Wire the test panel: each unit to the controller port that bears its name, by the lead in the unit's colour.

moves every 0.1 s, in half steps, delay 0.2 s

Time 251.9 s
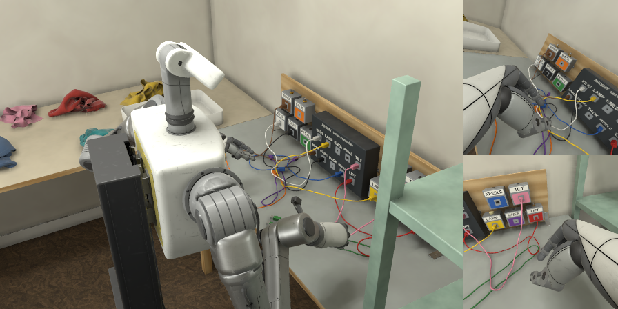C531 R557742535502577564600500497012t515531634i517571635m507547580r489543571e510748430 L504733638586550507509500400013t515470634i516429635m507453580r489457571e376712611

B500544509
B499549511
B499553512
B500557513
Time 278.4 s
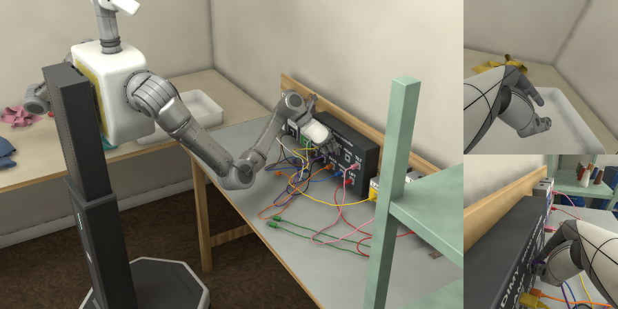C531 R581740648549585522539501408000t517543633i517565636m507549568r488547560e492735604 L407733779582550527531500405013t515470634i516429635m507453580r489457571e289712724

Rt507545471
Rt507545471
Rt504534482i508459479
Rt501511496i502487496
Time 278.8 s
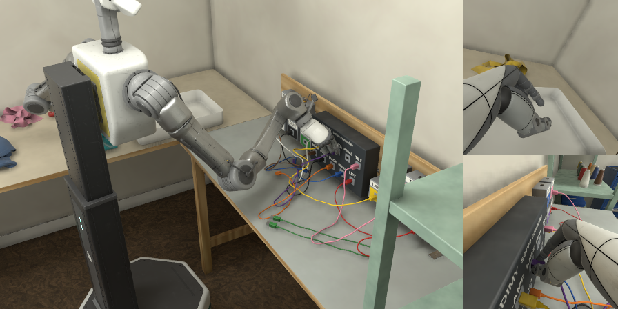C531 R581740648549585522540501408000t517542633i517565636m507549568r488547560e492735604 L407733779582550527531500405013t515470634i516429635m507453580r489457571e289711724

R501498492t500500499i500501500
Rt500501500
R501500496t500502499i499502500
R499500496t500502499i499502500
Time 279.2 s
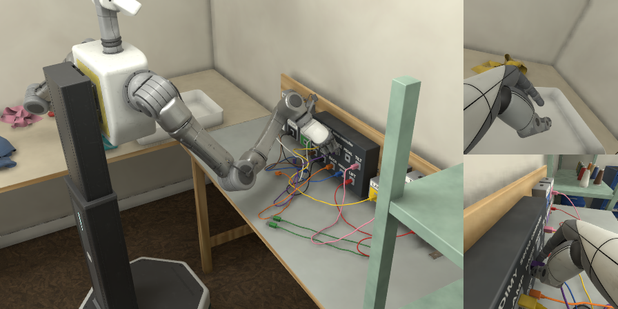C531 R581739648549585521539501408003t517538633i517566636m507549568r488547560e492735603 L408733779582550526531500405013t515470634i516429635m507453580r489457571e289711724

R495496493t500500499i499504500
R477480486t499495499i499506499m500500502r500498503
R455464477t499493500i500504499m500499508r500499505
R426464474502502498500t499494501i500501500m500499505r501499506e463528496
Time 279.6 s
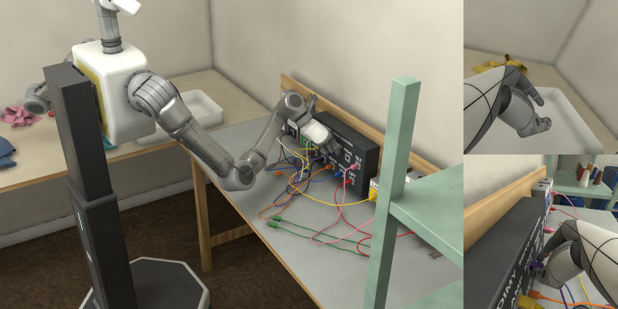C531 R580738646549585521539500408007t516536633i516570636m507548568r488546561e491735603 L408733779582550526531500405013t515470634i516429635m507453580r489457571e289711724

R405474478503504495500m500497505r501499506e428546519
R394494486503506493500t500499501m500498504r500499505e399556540
R390512497501508494500m500499504r500498504e393552537
R392528511501510494500
